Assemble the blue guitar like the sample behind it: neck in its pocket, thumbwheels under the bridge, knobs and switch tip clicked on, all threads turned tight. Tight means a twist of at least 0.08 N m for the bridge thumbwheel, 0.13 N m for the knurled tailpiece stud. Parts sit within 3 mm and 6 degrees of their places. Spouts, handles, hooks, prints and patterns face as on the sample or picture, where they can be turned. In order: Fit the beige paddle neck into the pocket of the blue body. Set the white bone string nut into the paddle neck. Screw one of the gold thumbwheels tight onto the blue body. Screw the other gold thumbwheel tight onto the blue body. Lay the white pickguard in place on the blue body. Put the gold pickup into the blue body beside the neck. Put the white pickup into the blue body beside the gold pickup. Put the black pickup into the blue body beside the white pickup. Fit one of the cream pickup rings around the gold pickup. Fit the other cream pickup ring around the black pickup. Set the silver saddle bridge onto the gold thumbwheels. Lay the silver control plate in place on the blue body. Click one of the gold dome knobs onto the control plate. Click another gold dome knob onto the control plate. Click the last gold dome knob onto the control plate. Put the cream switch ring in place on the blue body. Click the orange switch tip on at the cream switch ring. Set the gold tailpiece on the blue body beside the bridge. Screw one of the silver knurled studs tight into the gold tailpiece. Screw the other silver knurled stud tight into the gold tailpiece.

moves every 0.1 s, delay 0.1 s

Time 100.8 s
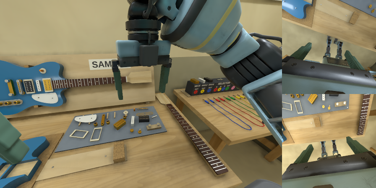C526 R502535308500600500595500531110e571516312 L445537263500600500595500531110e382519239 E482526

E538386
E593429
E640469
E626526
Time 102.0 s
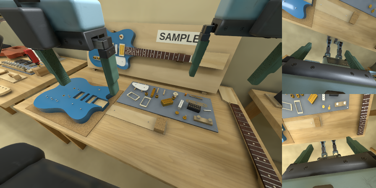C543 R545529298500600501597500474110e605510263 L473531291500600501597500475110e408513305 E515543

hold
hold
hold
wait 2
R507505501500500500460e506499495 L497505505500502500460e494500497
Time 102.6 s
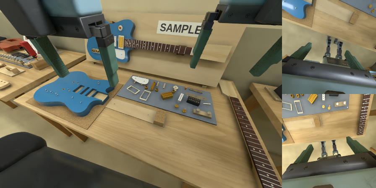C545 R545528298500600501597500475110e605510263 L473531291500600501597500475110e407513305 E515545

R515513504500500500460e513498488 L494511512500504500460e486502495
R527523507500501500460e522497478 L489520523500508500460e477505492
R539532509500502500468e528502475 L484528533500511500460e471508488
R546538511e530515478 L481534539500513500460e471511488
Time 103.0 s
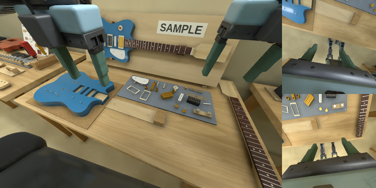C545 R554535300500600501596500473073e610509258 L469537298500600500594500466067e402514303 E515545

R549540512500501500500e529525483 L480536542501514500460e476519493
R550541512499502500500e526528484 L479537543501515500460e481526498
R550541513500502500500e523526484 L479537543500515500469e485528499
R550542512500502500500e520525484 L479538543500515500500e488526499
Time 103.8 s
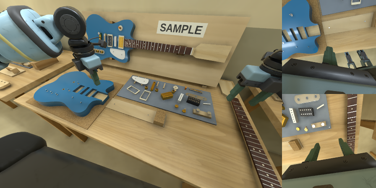C545 R597571312500600500595500468062e631529244 L451569335500600500571499429000e386532299 E515545

R549541512 L480537543500515500500
R550541513500502499500 L481537543501514500500
R549540513 L481537542501513500500
R546536512 L482534538500511500500
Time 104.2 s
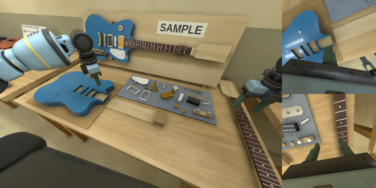C545 R619589318500600499594500466062e633538241 L442585353500600500554500416000e387540300 E515545

R540531510501501500500 L485529533501507500500
R529522508 L490521524501503500500
R519513506 L493514515
R509505503 L497506508
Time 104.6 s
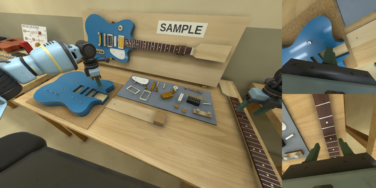C545 R635601321499600500594500465062e632544243 L435597365500600499546499411000e391545303 E515545

R503502501
R500500500
hold
R499501500
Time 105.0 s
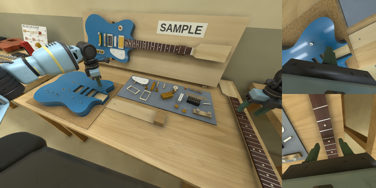C545 R636602322500600500594500465062e632545244 L435598367500600500546500411000e392545304 E515545

R500506501
R500513502
R499519502
R499521501
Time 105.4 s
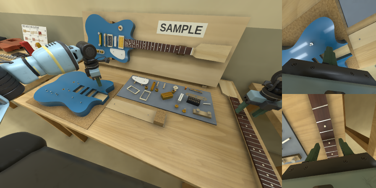C545 R636606323500600500594500465062e632546245 L435598367500600500547500411000e392545304 E515545

R500519501
R500515500
R500509500
hold
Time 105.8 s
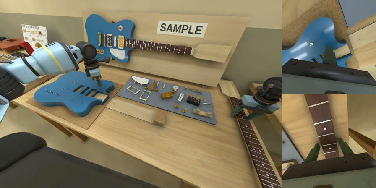C545 R636614323500600500594500465062e631549246 L435598367500600500547500411000e392545304 E515545

hold
R500499500500500500460
R500500500500500500460
R500500500500500500460
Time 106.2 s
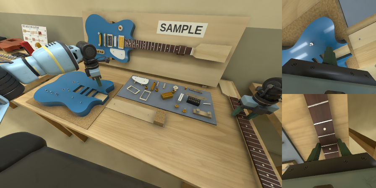C545 R636614323500600500594500465047e631550246 L435598367500600500547500411000e392545304 E515545

R500500500500500500490
R500500500500500500490
R500500500500500500490
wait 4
R500496500
R500491500
R500480500
R499472500500501500500
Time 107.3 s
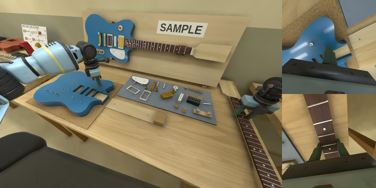C545 R636613323500600500594500465046e631549245 L435598367500600500547500411000e391545304 E515545

R494468500500503500500
R489471500500504500500
R481480500501507500500
R473488499501511500500
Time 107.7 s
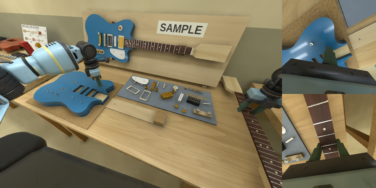C545 R633600322500600500592500460046e632544244 L435598367500600500547500411000e392545304 E515545

R464494498500515500500e500494500
R457496498499517500500e497495505
R452498498499518500500e496497506
R450498498500519501500e495499509
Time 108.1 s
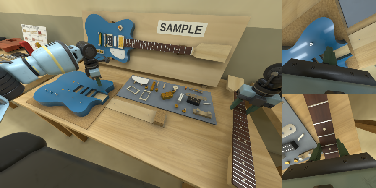C545 R619598322501600500580499440046e632542245 L435598367500600500547500411000e391545304 E515545

R450499497500519501500e494499510
R449497498500519501500e491498514
R449498498500520500500e489497516
R449499498500520500500e487497518
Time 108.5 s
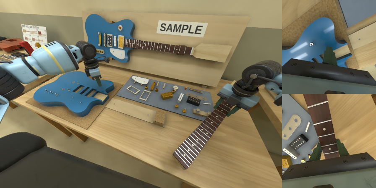C545 R597598321500600500558500418046e629542249 L435597367500600500547500411000e391545304 E515545

R450498498500519501500
R450498497500519501500
R450498497500520501500
R450498498500520500500
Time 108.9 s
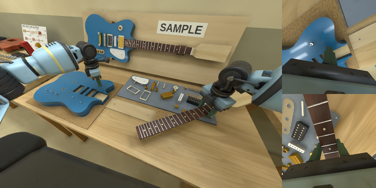C545 R575598319500600500528500404046e622541257 L435598367500600500547500411000e392545304 E515545

R450498498500519500500
R451498498500519501500e475496522 L500501500
R451498497500519501500e474496521 L501506499500501500500
R453498498500518500500e473497520 L501512498
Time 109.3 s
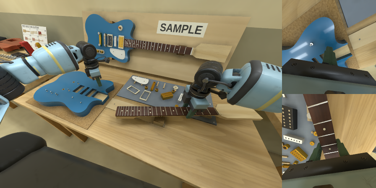C545 R553599318500600500496500400046e612541267 L435598367500600500547500411000e392545304 E515545

R459498498500516500500e475498517 L501515497
R465499499500513501500e477498514 L500514498
R473505500500509501500 L500513499
R480510501500505500500 L500510500
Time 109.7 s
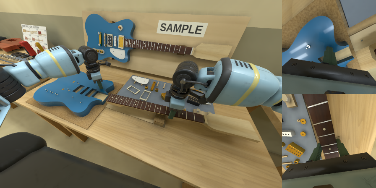C545 R535598317500600500470500405046e601539275 L436603366500600500546500411000e391548304 E515545

R488510502
R493507503
R497504503
hold
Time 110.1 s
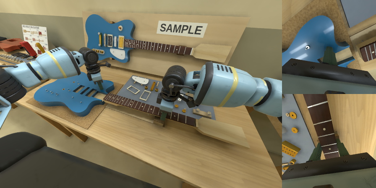C545 R529603318500600500465500406046e595542278 L435604367501600500546500411000e391548304 E515545

R500498501
hold
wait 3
R500498502
hold
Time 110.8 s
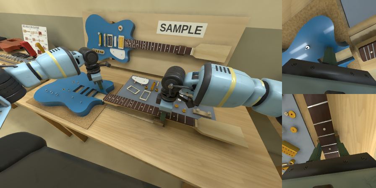C545 R529604318500600500465500406046e595542279 L435604367501600500546500411000e391548304 E515545

hold
hold
R497501502500501501500
R495503503500502501500
R496502503
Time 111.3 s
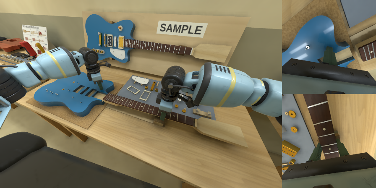C545 R528604318499600500464500407046e594543279 L435604367501600500546500411000e391548304 E515545

hold
hold
hold
R495500502
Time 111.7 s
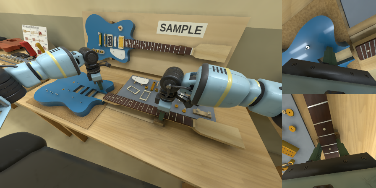C545 R527605319500600500464500407046e594543279 L435604367501600500546500411000e391548304 E515545

R491500503
R489500504
R489499506
R487501506
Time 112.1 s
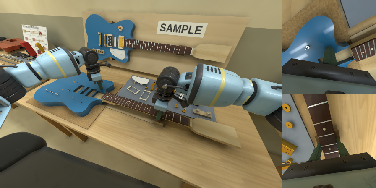C545 R524605320500600500464500407046e591544280 L435604367501600500546500411000e391548304 E515545

R484503507501500500500
R481504508
R480502508
R479503508
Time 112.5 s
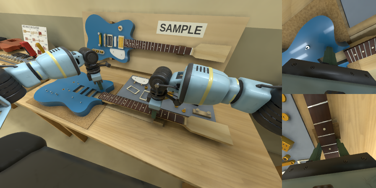C545 R518606322501600500464500407046e585544283 L435604367500600500546500411000e391548304 E515545

R479502508
R476502509 L501509500
R475502509
R477502508
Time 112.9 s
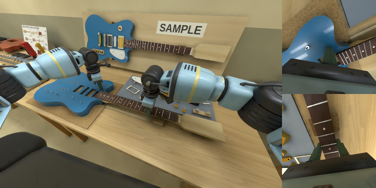C545 R511606325502600500464500407047e577545285 L435604367500600500546500411000e391548304 E515545

R480501507
R485501505
hold
hold
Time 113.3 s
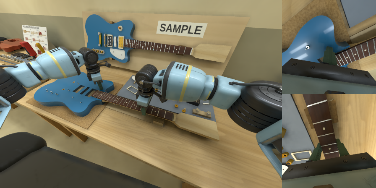C545 R506606327501600500464500407047e571545286 L435604367500600500546500411000e391548304 E515545

hold
R497500501
R499499501 L500508500
L500505500
R499500500500500501511 L500503500
L500502500
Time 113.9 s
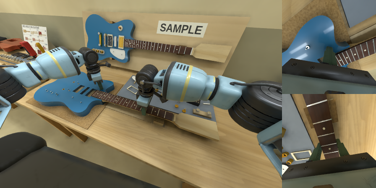C545 R507606326501600500464500407046e572545285 L435604366500600500546500411000e391548304 E515545

hold
hold
hold
hold
hold
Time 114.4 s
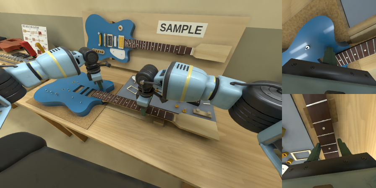C545 R506606326500600500464500407057e572545285 L435604366500600500546500411000e391548304 E515545

R501501501
hold
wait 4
R500501499
hold
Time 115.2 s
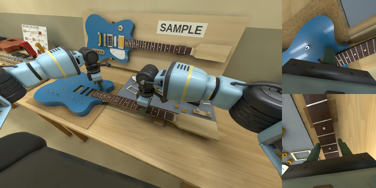C545 R507606326500600500464500407057e573545285 L435604366500600500546500411000e391548304 E515545

hold
hold
R500492501 L500493500
R501483501 L500482500
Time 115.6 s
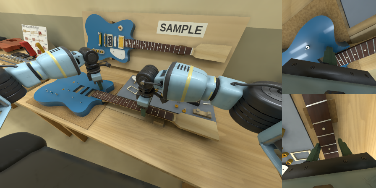C545 R507606326500600500464500407057e573545285 L435604366500600500546500411000e391548304 E515545

R505473501500499500500 L500465497
R511469502500498500460 L498456491500499500500
R526477505500497500460 L493459478500497500500e483483487
R541490507500496500464 L489469463500496500540
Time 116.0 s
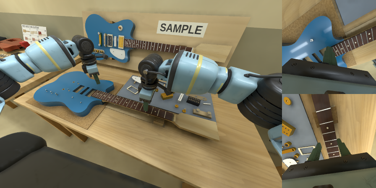C545 R510595327500600500466500406045e575540285 L435589363500600500547500412000e390544303 E515545

R553498509500495500500 L485477451500495500540
R560501510500494500500 L483482443499494500540
R563501511500494500500 L482484441499493500540
R563502511499494500500 L482484440499493500540
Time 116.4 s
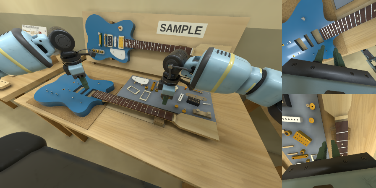C545 R534594331500600500473500404016e590539280 L428579341500600501554500416036e377541291 E515545

R563502511499494500500 L482485441499493500526
R562502511500493499500 L484487447499494500500
R562502511500493499500 L488490460499496500500
R562503511500494500500 L492494474499497500500
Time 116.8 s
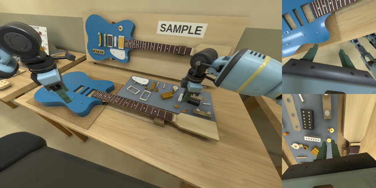C545 R561595337500600500483500401016e604541273 L421573318500600501562501421069e365541274 E515545

R563504512500494500500 L496497488
R560505511500495500500 L499499497
R552507510500496499500
R544510508
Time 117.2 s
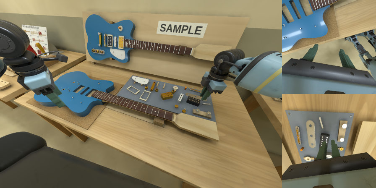C545 R588596342499600499491499400016e612543268 L420572313500600500563500422069e362542269 E515545

R532510506
R521509504
R509505502501499500500
hold
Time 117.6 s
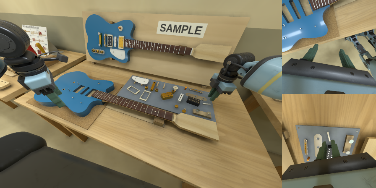C545 R601600344500600500492500400016e612545268 L420572313500600500563500422069e362542269 E515545

R500499500500500500500
hold
hold
hold
hold
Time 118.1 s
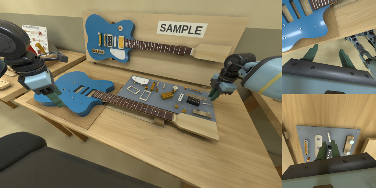C545 R601600344500600500493500400016e613545267 L420572313500600500563500422069e362542269 E515545

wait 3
R499505499500501500500
R499513499
R500522499500501500500e501507500
R500527499500501500500
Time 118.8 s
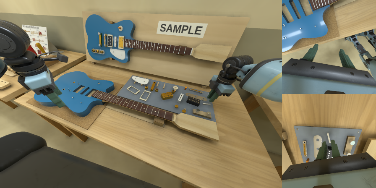C545 R600604344500600500492500400016e613546267 L420572313500600500563500422069e362541269 E515545

R500523499500501500500
R500515500
R500508500
hold
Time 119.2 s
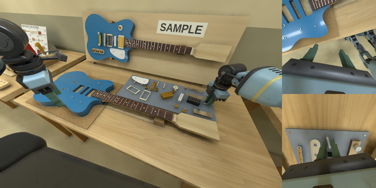C545 R600612344500600500491500400016e613549267 L420571313500600500563500422069e362541269 E515545

hold
R500500500500500500484
hold
hold
hold
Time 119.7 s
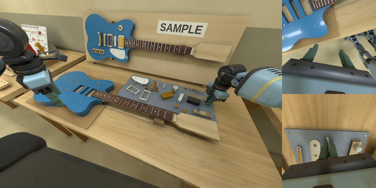C545 R600612344500600500491500400005e612549267 L420572313500600500563500422069e362541269 E515545

hold
hold
R500491500
R500480500
R499467499500499500500
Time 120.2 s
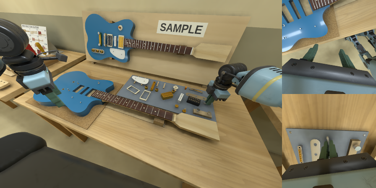C545 R600610344500600500491500400005e613549267 L420572313500600500563500422069e362541269 E515545

R495460498500497500500
R486466494500491500500
R475480488500483500500
R464491483500475500500
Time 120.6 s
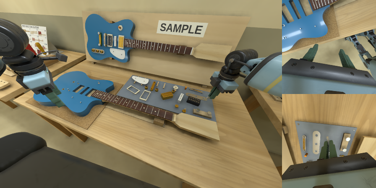C545 R596595342500600500501500400005e614542266 L420572313500600500563500422069e362541269 E515545

R457497479499470500500
R454500478499469501500
R453500478500468501500
R453500477500468501500e497497502
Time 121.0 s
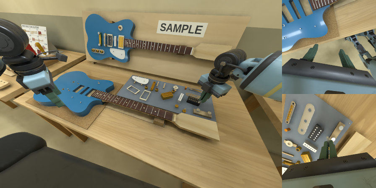C545 R578594332500600500544500410005e616541264 L420572313500600500563500422069e362541269 E515545

R453500477499468500500e493497506
R454500478499468500500e490498509 Le499498498
R454501478499468500500e488500510
R455501479500473501500e486499511
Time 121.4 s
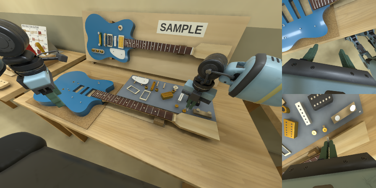C545 R557594322501600500581500442005e613540267 L420572313500600500563500422069e362541269 E515545

R458505479500480501500
R468505485500488501500
R478505490
R490504495
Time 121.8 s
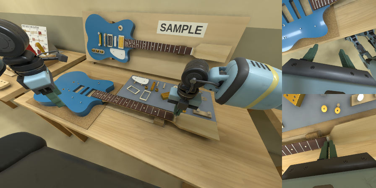C545 R541596314500600500594500465005e607540271 L420572313500600500563500422069e362541269 E515545

R497502499500500500500
hold
hold
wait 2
R501505500
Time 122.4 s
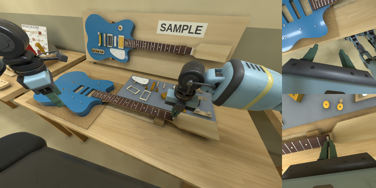C545 R540597314500600500594500465005e606541272 L420572313500600500563500422069e362541269 E515545

R502510500
R502511500
R501509500
R500508500
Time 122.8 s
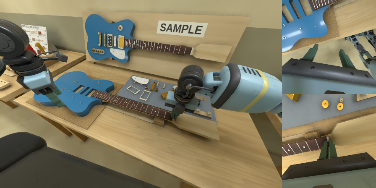C545 R540601314500600500594500465005e606543272 L420572313500600500563500422069e362541269 E515545

R500507500
R500505500
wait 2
R500503500
R500501500499500500510
